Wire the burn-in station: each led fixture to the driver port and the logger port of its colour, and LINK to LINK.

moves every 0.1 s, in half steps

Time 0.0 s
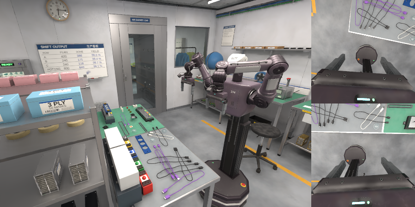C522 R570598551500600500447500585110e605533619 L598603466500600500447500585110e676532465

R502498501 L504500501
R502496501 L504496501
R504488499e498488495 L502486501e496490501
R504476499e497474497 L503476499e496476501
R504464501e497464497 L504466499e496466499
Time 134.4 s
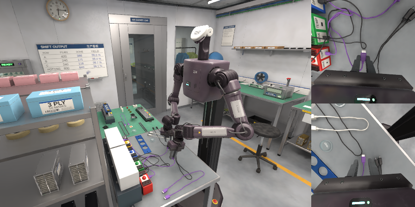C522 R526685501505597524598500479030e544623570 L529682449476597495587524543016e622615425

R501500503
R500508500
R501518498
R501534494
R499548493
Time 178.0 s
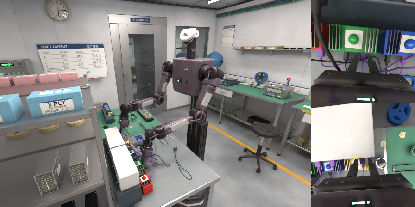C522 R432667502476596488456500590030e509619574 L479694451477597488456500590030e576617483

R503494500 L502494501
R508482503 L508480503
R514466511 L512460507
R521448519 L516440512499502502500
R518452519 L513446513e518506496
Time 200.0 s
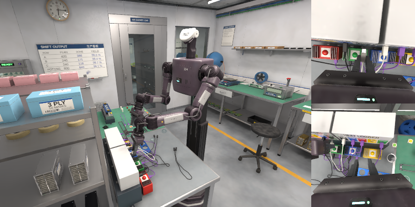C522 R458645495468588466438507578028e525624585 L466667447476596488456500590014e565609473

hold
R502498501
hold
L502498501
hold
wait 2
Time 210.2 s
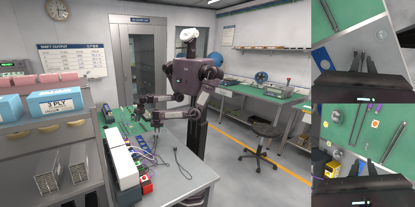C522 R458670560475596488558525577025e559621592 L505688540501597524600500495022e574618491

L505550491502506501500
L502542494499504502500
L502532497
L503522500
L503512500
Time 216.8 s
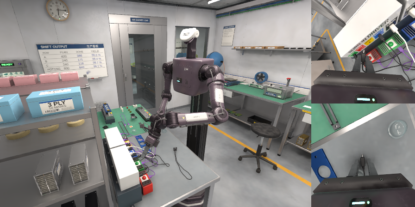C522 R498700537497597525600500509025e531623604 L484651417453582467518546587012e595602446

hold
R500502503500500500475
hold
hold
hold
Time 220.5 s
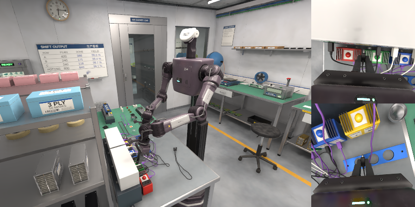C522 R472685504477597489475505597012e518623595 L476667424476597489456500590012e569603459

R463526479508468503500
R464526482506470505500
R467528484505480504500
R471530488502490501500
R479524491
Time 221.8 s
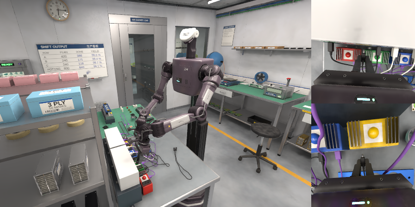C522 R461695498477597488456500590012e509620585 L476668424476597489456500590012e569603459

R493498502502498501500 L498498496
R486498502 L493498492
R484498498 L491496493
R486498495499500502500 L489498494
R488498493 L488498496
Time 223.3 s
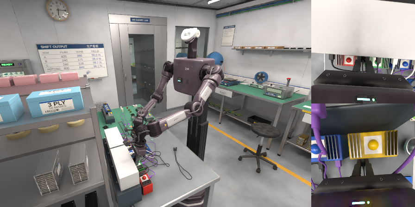C522 R455695496476596489455499589012e506618580 L471667421477597489457500590012e561595458

R474500488496502505500 L476498489
hold
hold
R483500492496500502500 L483498492
R490500497497500500500 L491498495498498503500
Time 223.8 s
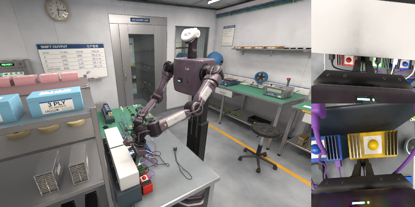C522 R455695496475596489455499589012e506618580 L471667421477597489457500590012e560595458

R497500500498500499500 L499498502
R503500502 L505498504499500502500
R505500504500500500500 L505498504
hold
hold
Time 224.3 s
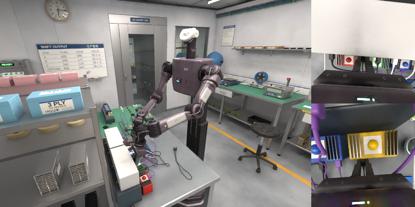C522 R455695496476596489456500590012e506619581 L471667421477597489456500590012e563598458

R502500504500500500514 L505498504500500500514
hold
L505498504
hold
hold
hold
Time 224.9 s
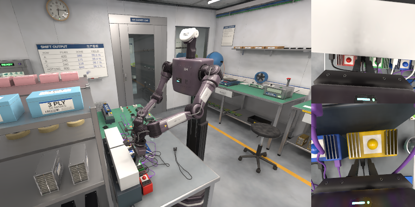C522 R455695497476596489455499590026e507619582 L471667421477597489456500590012e563598458

hold
hold
hold
hold
R502492501 L503492502
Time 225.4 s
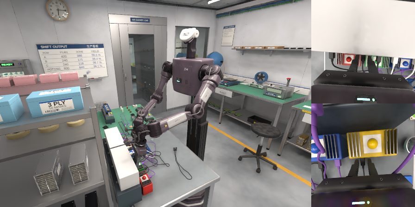C522 R456695497476596489455500590026e507619582 L472667421477597489456500590026e564598458

R506482502 L506480505
R509468507 L513460510499502502500
R513448513497502500500 L519440518499506502500
R512434520495508504500 L528440527495512504500
R504430531491514505500 L532458537491522505500
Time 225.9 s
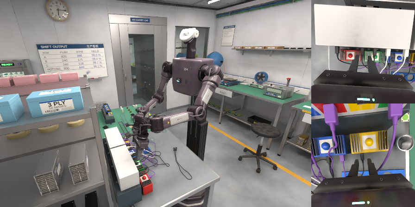C522 R458684499475596487458501591026e511621587 L475656425475596488461502592026e568603460

R495434539485520506500 L532476543488530506500
R491438544482522506500 L531484545485534506500
R487440546481524508500 L530488543484534505500e546520496
R487442546479524507500e521498552 L530488543484532505500
R487442546478524506500e524498547 L530486543484532505500
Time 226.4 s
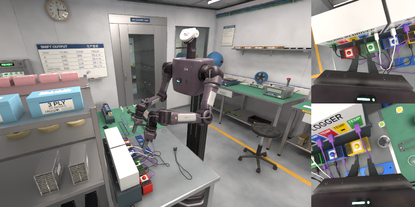C522 R455667511465591477477515596026e518622602 L484651436465592483490515598026e582611461

R490440545478524506500e534498541 L530486543484532505500
R490440545478524506500e541498535 L531488542482530504500
R490440545478524506500e548498527 L531488542482530504500
R490444543478522506500e551500517 L530486543482530504500
R489450540479518504500e549502505 L531486542481530505500
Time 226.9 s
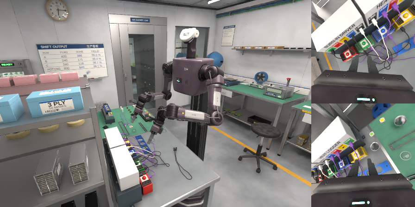C522 R452650523454583467498536593026e532621611 L492648448456587479518532593026e596612459

R491460531483514502500 L531486542479530504500
R495472519489510501500 L530486543478528503500
R500486510 L528488539479526504500
R501494506499502502500 L525488537480526502500
L521490532484520501500
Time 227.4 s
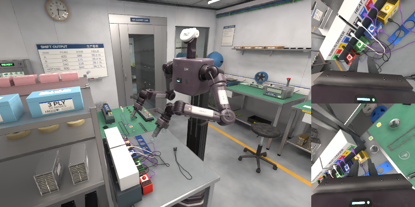C522 R451644528450579464504544590026e539622610 L500644459446581475540550577026e611607451

L516492522489512501500
L510496513494506501500
hold
hold
hold
hold
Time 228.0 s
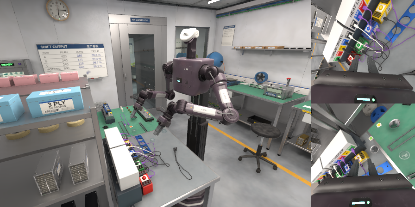C522 R450644528450579464505544590026e539622611 L502644462445579474544554571026e613605449

hold
L500500500
L500500500499502502500
hold
L503498500500500500500
hold
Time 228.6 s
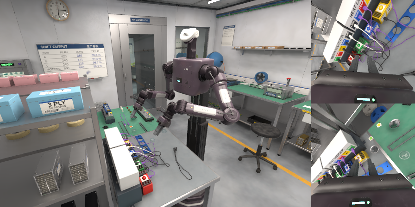C522 R451644528450579464505544590026e539622611 L502644462444579474544555571026e614604449

hold
B498506497
B495517492
B493529486
B490539482
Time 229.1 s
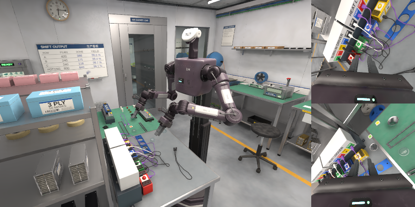C522 R456644527449579465507544589026e545621608 L505644459444579476547555569026e617604444

B488547478
B486553475
B486556473
B486556473
B486554474
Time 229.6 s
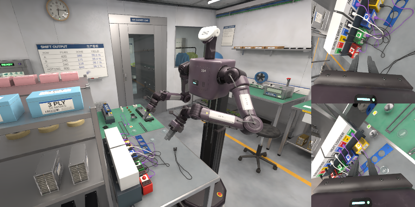C522 R479644519446579471516544588026e574622592 L521644447441579482553555565026e629604422

B487550476
B489544479
B491535483
B493525488
R496502507 B496514493
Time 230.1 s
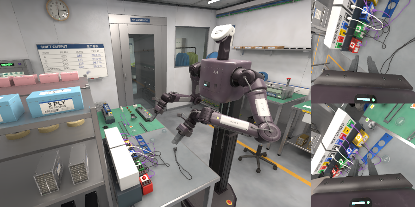C522 R494643513444579475522544587026e595622577 L531644437440579486557555561026e637604404

R496502507498500499500
hold
hold
hold
hold
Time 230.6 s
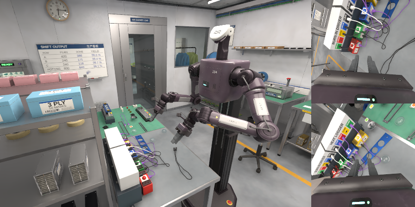C522 R493644514444579474522544587026e596622577 L530644439440579486558555561026e637604403

hold
hold
hold
hold
R504506506499504497500 L501504512498500499500
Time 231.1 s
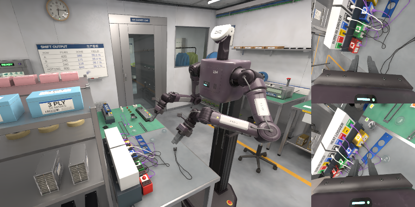C522 R493644513444579474523544587026e596622576 L530644438440579485558555561026e637604403

R508514511496508496500 L504510522497500496500
R513526518494514490500 L507516539495500493500
R516538526491520487500 L508524555494500490500
R518548531490526484500 L508532569492502489500
R518552536490530484500 L509536576491504487500
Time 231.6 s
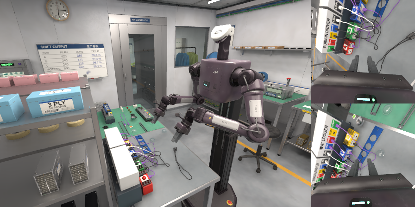C522 R497654520449583478544547577026e602621574 L532651452447583481563553557026e631609410

R519554534490530484500 L510538579492506485500
R519552534490528484500 L512540580493508483500
R518548531492528485500 L512540575496512480500
R518542527496526487500 L511542572500518478500
R514528521496518491500 L511544563504522478500
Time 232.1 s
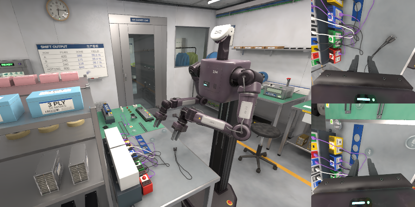C522 R501668528457589484568544559026e609621570 L534663473461591484578542546026e622618427

R510518512496510494500 L510542556507522477500
L510540547509522478500
R502500501500502500500 L510538543512524481500
L509536536513524482500
R503498499 L509534531515524483500
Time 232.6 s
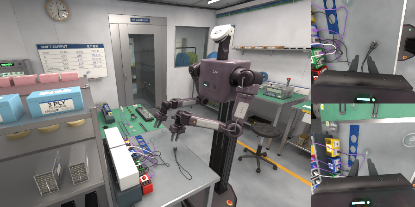C522 R502669529458589484571543556026e610621568 L536674486479598500593520529026e621622444

L510534530518524482500
L508532529519522485500
L507532526521522486500
L507530521520520487500
L507524517516516490500
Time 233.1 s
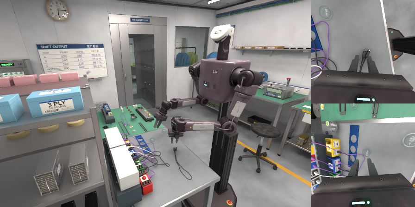C522 R502669529458589484571543556026e610621568 L538683493495598521599503511026e616622453

L506516510510512494500
L504506504506506496500
hold
hold
hold
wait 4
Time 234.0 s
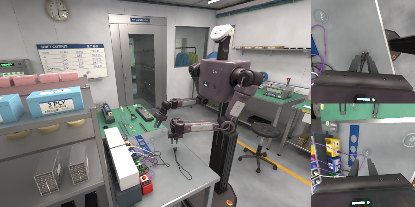C522 R502669529458589484571543556026e610620568 L538685494499597525600500507026e614621454

hold
R504496497 L504498497
hold
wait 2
L501506507500502500500
L500516518500504500500
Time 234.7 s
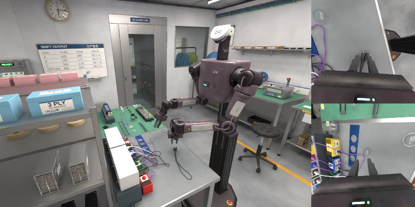C522 R502669529458589484571543556026e610620568 L538685495499597525600500506026e613621454

L496528530499508502500
L494540539499510502500
L496544531500508500500
L497542519
L501534503499502502500
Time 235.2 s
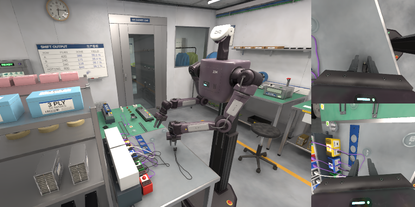C522 R502669529458589484571543556026e610620568 L536696503501597524600499500026e608619453

L502522492
L503510486
L503500486
L509498491
L513498496
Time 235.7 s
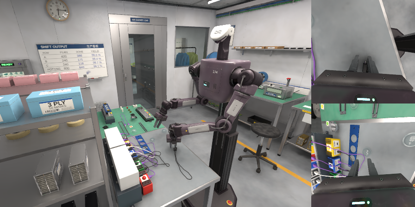C522 R502669529458589484571543556026e610620568 L537699500500597524600500499026e609619451

L517500497
L517500497
L512500499
hold
L496498500
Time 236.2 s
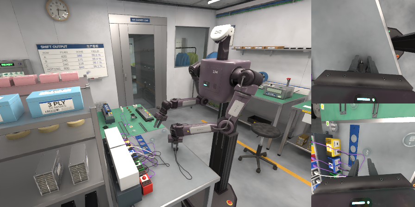C522 R502669529458589484571543556026e610620568 L540699500500597524600500499026e611620450

L490498497
L493498492
L498498486
L501498480
L502498479
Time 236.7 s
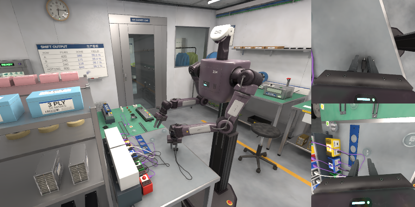C522 R502669529458589484571543556026e610620568 L538699497500597524600500499026e610619450

L504500479
L505500480
L505500480
L506500483
L504502491
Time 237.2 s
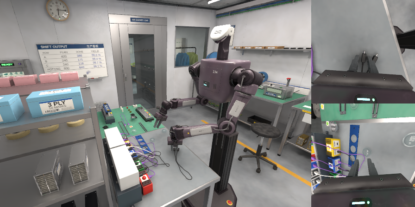C522 R502669529458589484571543556026e610620568 L538699492500597524600500499026e611620447

L504504497
L503502499
L503502499500500500474
hold
hold
hold
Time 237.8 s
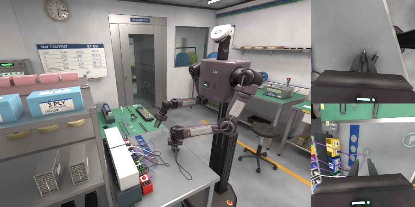C522 R502669529458589484571543556026e610620568 L538700492500597524600500499014e611620447

hold
hold
hold
hold
L500490500498498504500
L498474499497496505500
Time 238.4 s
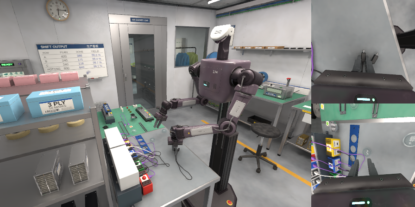C522 R502669529458589484571543556026e610621568 L538698492499597523600501500012e612620447

R507496495499502497500 L499448497495494511500
R516492490499506493500 L499426497490492515500
R528488480496514489500 L497414492489488517500
R539486470494520486500 L489410481488486519500
R545488464491526482500 L477424457487482521500
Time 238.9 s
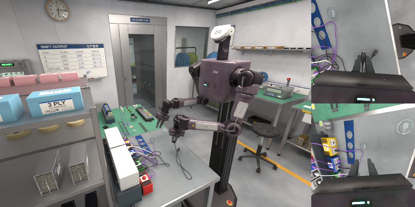C522 R508667524465592485581538545026e611620568 L536677488481597513598518510012e620622446

R547488459489528481500 L464442433487480522500
R549492455487530485500 L455460415488480523500
R552494454488530487500 L453472405491480522500
R552496454488530487500 L454476403493480519500
R551496456487532489500 L455476406494480517500
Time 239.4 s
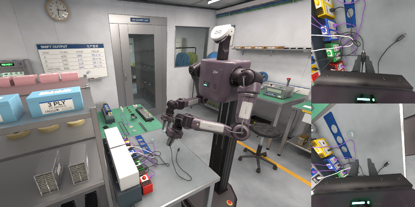C522 R522665511473595483595529514026e610620572 L523668464461592498589538526012e621618429

R551498456487532491500 L454476408496480516500
R551502456489532490500 L456478409497480514500
R550508458493532487500 L460480415498482513500
R549514460496530485500 L464480424499486511500
R547522463504528482500 L475486447499490506500
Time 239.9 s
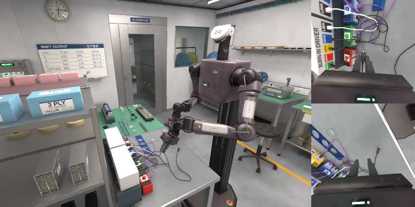C522 R535668499480597485597518483026e600620580 L511662440452587490578548539012e620613419

R544530470512526481500 L487490469500494504500
R537534480517522479500 L496496487
R531536487521518479500e462512456
R528538489526514479500
R524538492526512479500
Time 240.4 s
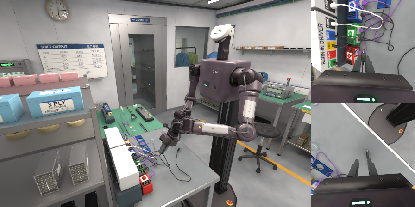C522 R544678494498600507594505467026e584623572 L510662438451586489577549541012e620612417

R521536495524512483500 L502498501
R518532496523510485500
R513520497517506488500
R510510498508504493500
R506504501504502497500
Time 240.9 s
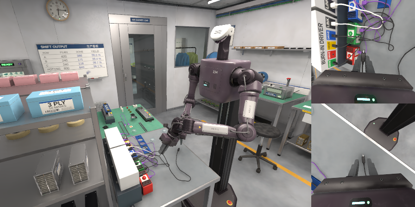C522 R548685493510597523592500460026e580624560 L510662437451586489577549541012e620612417

hold
R501500503
L501500503500498500500
hold
L502498501
hold
